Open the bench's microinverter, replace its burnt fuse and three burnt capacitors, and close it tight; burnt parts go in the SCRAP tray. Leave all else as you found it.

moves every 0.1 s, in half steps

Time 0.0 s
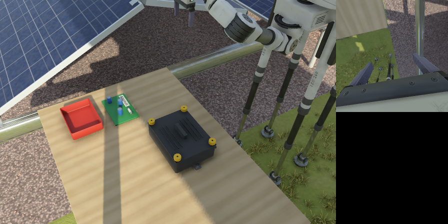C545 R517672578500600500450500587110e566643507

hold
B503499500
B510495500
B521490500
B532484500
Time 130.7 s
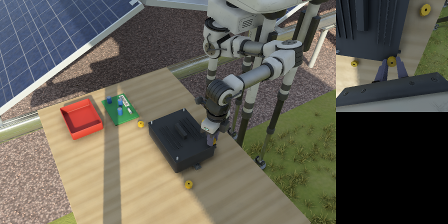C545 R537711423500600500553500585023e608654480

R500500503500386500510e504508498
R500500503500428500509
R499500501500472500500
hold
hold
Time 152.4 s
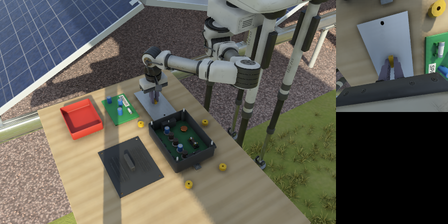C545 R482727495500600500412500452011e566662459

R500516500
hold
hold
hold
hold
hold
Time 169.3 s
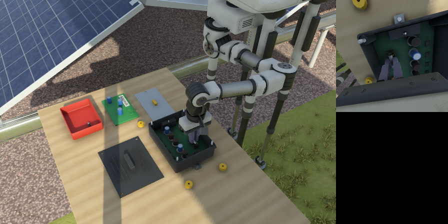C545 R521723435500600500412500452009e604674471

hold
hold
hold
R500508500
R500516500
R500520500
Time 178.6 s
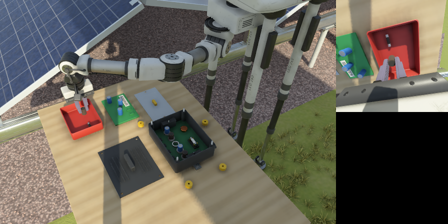C545 R411718471500600500413500451018e501668476

R501542499
R501528499500500500512
R500514500
hold
hold
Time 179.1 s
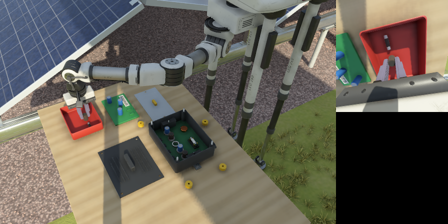C545 R411724471500600500413500451018e501671475

hold
hold
hold
hold
R500482500
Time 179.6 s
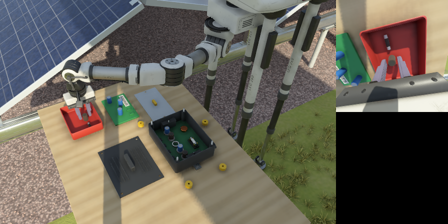C545 R411724471500600500413500451030e501671475

R501464501
R506454505
R515454517
R534464540500502500500
R554476565
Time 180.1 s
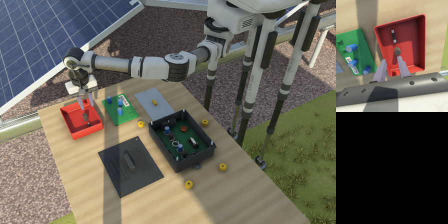C545 R414714475500600500413500451030e505665474

R566488579
R569496581
R562504572
R550506558501502499500
R531508537
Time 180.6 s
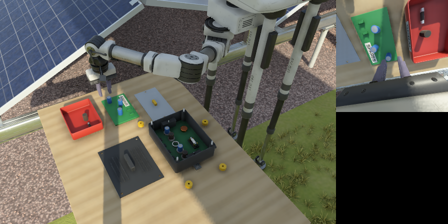C545 R431713495500600499412500452030e517661467

R515508519
R504506507
hold
hold
hold
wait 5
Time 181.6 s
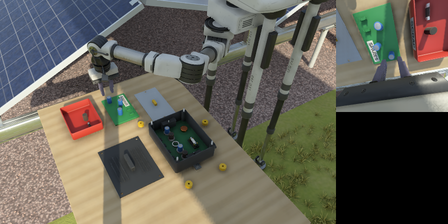C545 R432714496500600500412500452030e518662467

R501514501
R501528501
R501536501
R500534500
R500528500
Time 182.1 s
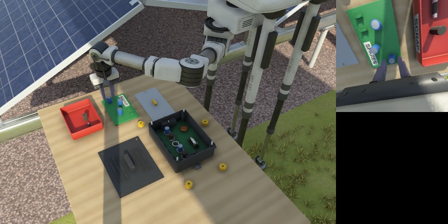C545 R432721496500600500412500452030e518665466

R500522500
R500514500
hold
hold
R500500500501500501480
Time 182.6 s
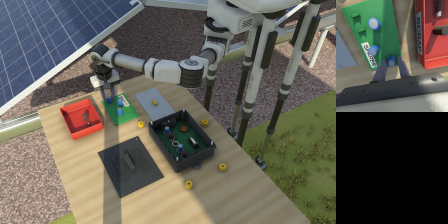C545 R432724496500600500412500452030e518666466

hold
R501500499500500500500
hold
hold
hold
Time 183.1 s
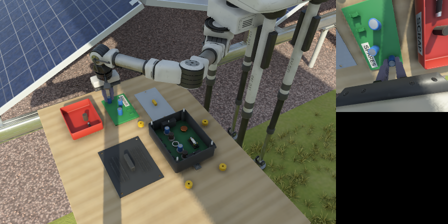C545 R432724496500600500412500452018e518666466

hold
hold
R500478500
R500454500
R506424497
R515404490
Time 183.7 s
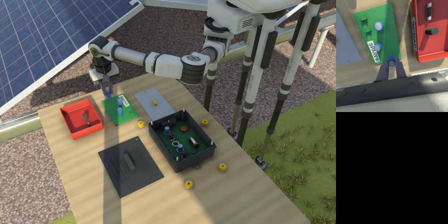C545 R433712496500600500412500452018e519662466

R539412468
R559436449
R577466433
R587486425
R592496422
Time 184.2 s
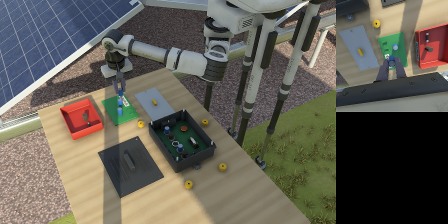C545 R451700480499600500412500452018e537656462

R592500422
R590502422
R590502422
R590500422
R592500422
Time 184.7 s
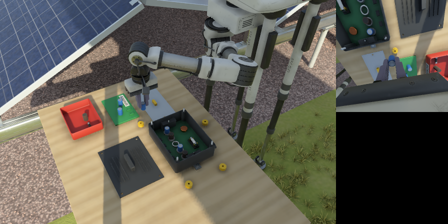C545 R473700461500600500412500452018e562659460

R591500421
R590500422
R590504422e576492522
R587512425e569482526
R573528437
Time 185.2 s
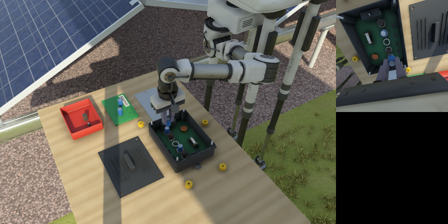C545 R499702438500600501412500452018e583660464

R554546454
R529548475
R508536491
R500518500
hold
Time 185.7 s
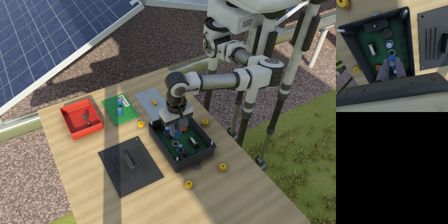C545 R504711434500600500412500452018e589665465

hold
R500500500
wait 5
R500520500
R500538500
R500544500
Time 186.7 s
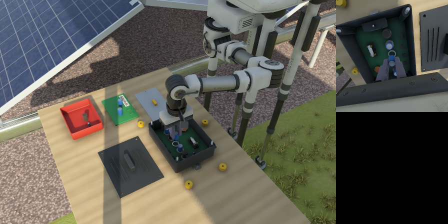C545 R504715434500600500412500452018e589667464

R500538500
R500530500
R500522500
R500512500
hold
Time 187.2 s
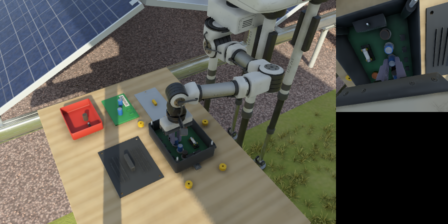C545 R504722434500600500412500452018e590670464

hold
R500508500
R500518500
R500522500
R500530500
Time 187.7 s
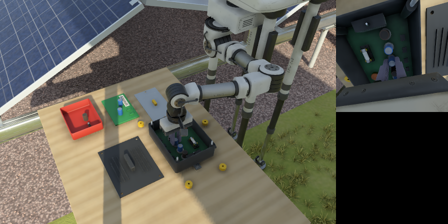C545 R504723434500600500412500452018e590671464

hold
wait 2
R500520500
R500512500
R500504500
R500498500
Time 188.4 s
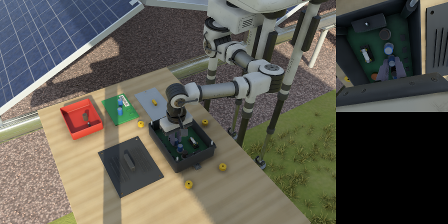C545 R504723434500600500412500452018e590671464

R500496500
hold
hold
R500496500500500500512
hold
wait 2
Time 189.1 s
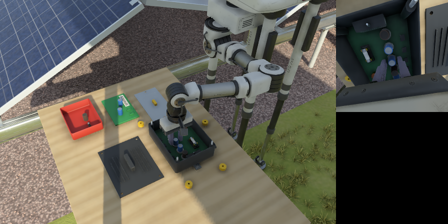C545 R504722434500600500412499452030e590670464

hold
hold
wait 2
R500486500
R499470501
R496460507
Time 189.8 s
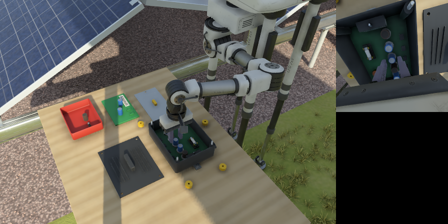C545 R504718434500600500412500452030e590669464

R492460514
R485472527
R480490536
R484504529
R491510516
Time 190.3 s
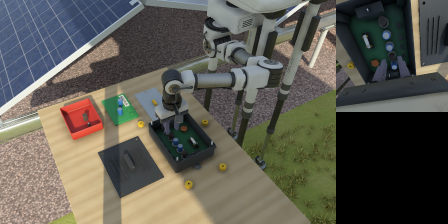C545 R500714441500600500412500452030e588665464

R497510506
hold
hold
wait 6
R500510500
R499520501
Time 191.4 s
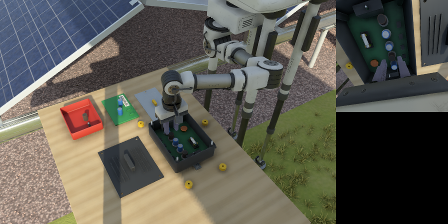C545 R500716441500600500412500452030e588666464

R499528501
R500530500
R500526500
R500520500
R500512500
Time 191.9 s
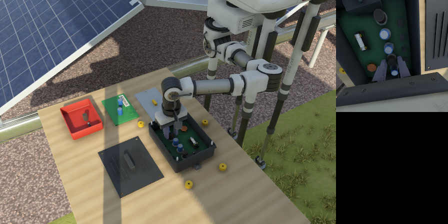C545 R500722441500600500412500452030e588670464

hold
hold
R500498500500500500480
hold
hold
hold
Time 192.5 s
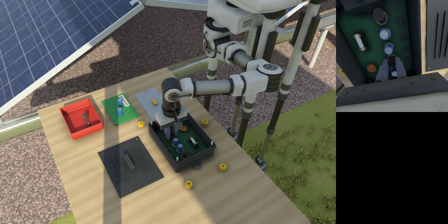C545 R500723441500600500412500452018e588670463

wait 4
R500490500
R500478500
R500468500
R500476500
R500486500
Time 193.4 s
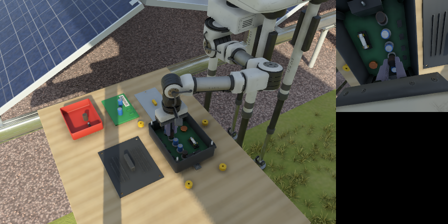C545 R500718441500600500412500452018e588667464

hold
hold
hold
R500478500
R497452500
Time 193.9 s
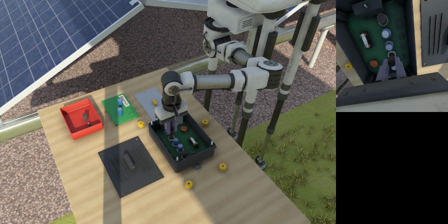C545 R500714441500600500412500452018e588666464

R486432506
R466428512
R433444525
R402466537
R385484543
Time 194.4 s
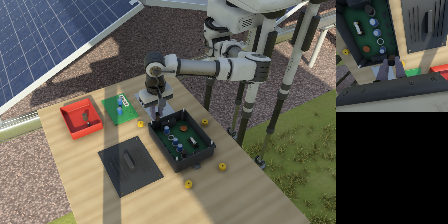C545 R487701446500600500412500452018e575658462

R381496545500498500500
R381500545
R380500543
R380500543
R381500545
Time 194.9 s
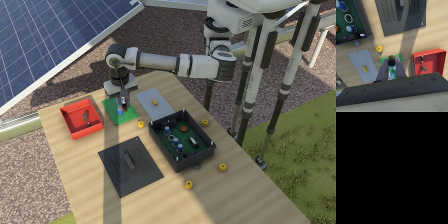C545 R452700460501600500413501451018e545656461

R381500545
R380500543
R380500543
R380504543
R387516542
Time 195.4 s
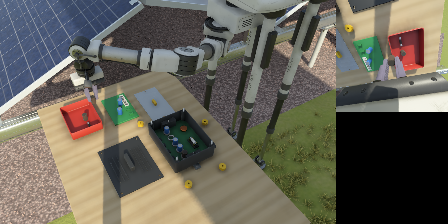C545 R420701472501600500413501451018e513657471

R399534537
R429564523499498501500
R461586513
R486586500
R499570499
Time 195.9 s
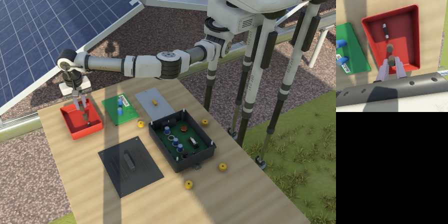C545 R407717477500600500413500451018e498666479

R501550499
R500534500501500501512
R500516500
hold
hold
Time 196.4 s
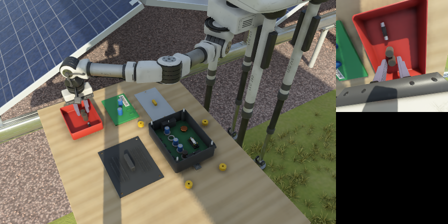C545 R407725477500600500413500451030e499670477

hold
hold
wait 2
R500480500
R503460500
R513448507
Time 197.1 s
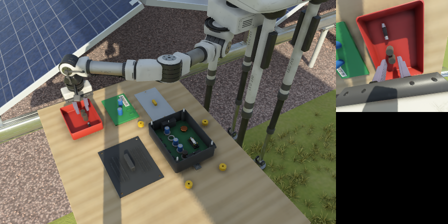C545 R408721477500600500413500451030e499668477

R532452513
R564466525499502499500
R595480539
R610492546
R613498546
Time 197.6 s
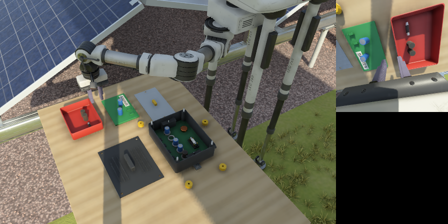C545 R423713483500600499413499451030e516661468

R602504544
R585506536501502499500
R556508522
R529508513
R510508507
